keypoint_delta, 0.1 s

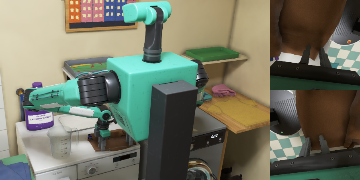R 15 972 1602, -4 100 0, -48 -2 88, 26. L -136 972 1535, -3 100 0, 47 1 -88, 26. Base. Camera 991, 2 38 93, 100 -5 0

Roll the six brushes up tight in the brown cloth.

R499503500503499499503500499 L500503500
